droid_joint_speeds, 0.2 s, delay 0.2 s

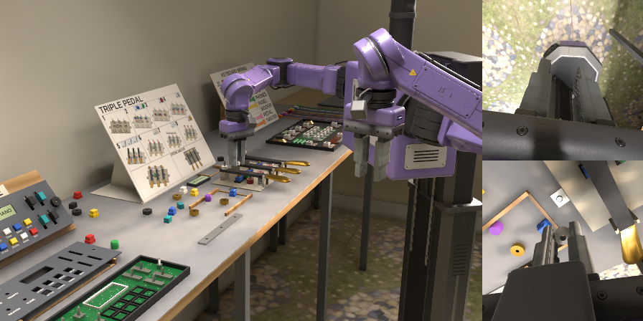R joints 92 63 87 121 56 107 -93, 430 -217 93, 1 1 -100, -89 -46 -1, 16. L joints 102 103 111 123 2 -164 -43, 308 441 265, 0 0 -100, 61 -79 0, 27. Torso joints 689. Base. Camera 736 1379 597, -19 -94 -30, -98 20 0

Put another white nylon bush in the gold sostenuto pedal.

[0.12, 0.64, -0.13, -0.08, -0.03, 0.04, -0.63, 0.88, 0.00, -0.01, -0.01, -0.01, -0.01, 0.00, 0.00, 0.71, 0.000, 0.000, 0.000, 0.00]
